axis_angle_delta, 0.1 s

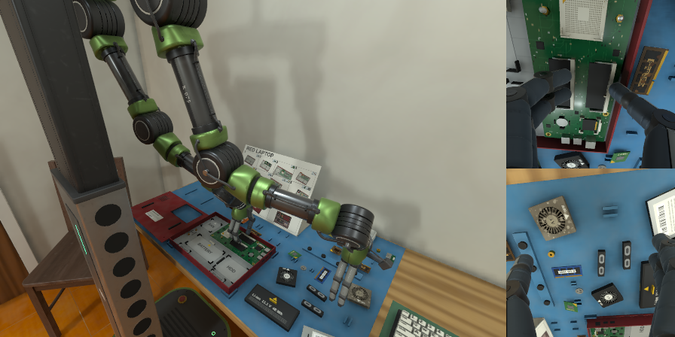R 271 -638 107, 0 0 -100, -100 0 0, 126, tips 0 -75 146, 12 74 147, -12 74 147. L 264 -239 43, -2 -1 -100, 100 0 -2, 41, tips 0 29 145, 12 -29 146, -12 -29 147. Base. Camera -248 -756 652, 68 61 -41, 67 -74 0

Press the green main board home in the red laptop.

right position: 0.0 0.0 0.0; thumb: 0.0 0.0 0.0; index: 0.0 0.0 0.0; middle: 0.0 0.0 0.0
left position: -1.5 -0.2 0.5; rotation: -0.02 1.00 0.00 3.1; gripper: 4.4; thumb: 0.0 0.2 0.1; index: 0.0 -0.1 0.0; middle: 0.0 -0.1 0.0
base: 0.0 0.0 0.0
